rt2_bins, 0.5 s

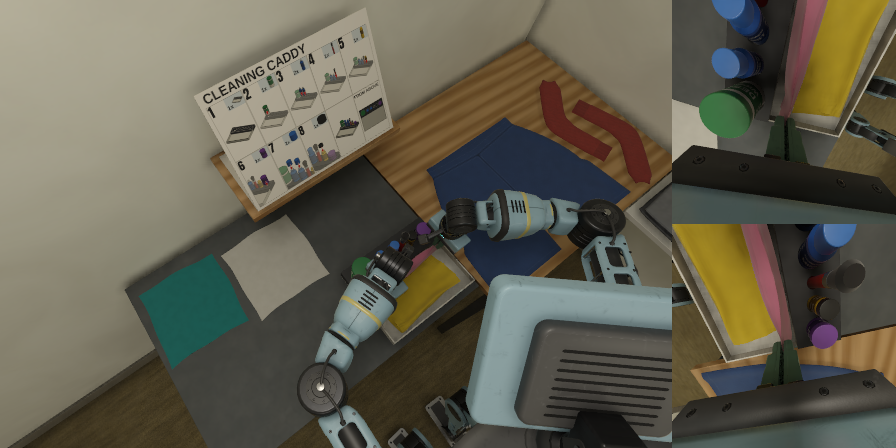R 519 -251 125, 5 0 -100, 100 1 5, 2. L 518 -36 125, 3 0 -100, -100 0 -3, 2. Base. Camera 367 239 1210, 32 -24 -92, -60 -80 0

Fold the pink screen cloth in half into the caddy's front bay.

0 112 128 113 128 106 128 255 113 129 113 128 105 128 255 128 128 128
